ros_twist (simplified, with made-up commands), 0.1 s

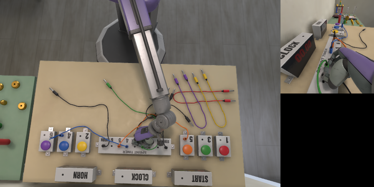R 730 408 50, 50 29 -82, 29 -94 -16, 0, tips 21 37 104, 19 58 102, 7 32 69, -8 29 64, -17 31 56. Base. Camera 719 388 1120, -21 -9 -97, -38 92 0

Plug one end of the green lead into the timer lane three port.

twist: {linear: {x: 0.001, y: 0.000, z: -0.004}, angular: {x: 0.00, y: 0.00, z: 0.00}}
gripper: {position: 0.000}
thumb: {thumb_x: 0.000, thumb_y: 0.000, thumb_z: 0.000}
index: {index_x: 0.000, index_y: 0.000, index_z: 0.000}
middle: {middle_x: 0.000, middle_y: 0.000, middle_z: 0.000}
ring: {ring_x: 0.000, ring_y: 0.000, ring_z: 0.000}
little: {little_x: 0.000, little_y: 0.000, little_z: 0.000}
cmd_vel: {linear: {x: 0.000, y: 0.000}, angular: {z: 0.00}}
